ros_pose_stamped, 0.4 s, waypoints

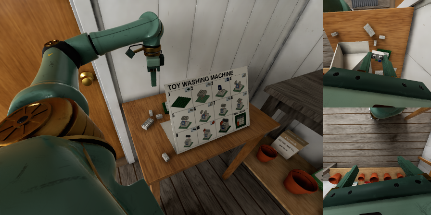R 430 -227 965, 0 0 -100, 0 100 0, 110. L 419 516 986, 0 -1 -100, 47 88 -1, 30. Base. Head 55 42. Camera 149 69 1298, 43 61 -67, 82 -57 0
right_pose: {position: {x: 0.4304, y: -0.2271, z: 0.9652}, orientation: {x: 0.000, y: -1.000, z: 0.000, w: 0.000}}
right_gripper: {position: 0.1100}
left_pose: {position: {x: 0.4191, y: 0.5161, z: 0.9859}, orientation: {x: 0.244, y: 0.970, z: -0.005, w: 0.001}}
left_gripper: {position: 0.0305}
base: {forward: 0.0000, left: 0.0000, turn_left: 0.000}
head: {pan: 0.959, tilt: 0.732}

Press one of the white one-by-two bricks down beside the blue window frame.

right_pose: {position: {x: 0.4306, y: -0.2274, z: 0.9651}, orientation: {x: 0.000, y: -1.000, z: 0.000, w: 0.000}}
left_pose: {position: {x: 0.5428, y: 0.5001, z: 0.9290}, orientation: {x: 0.218, y: 0.976, z: 0.003, w: 0.004}}
left_gripper: {position: 0.0000}
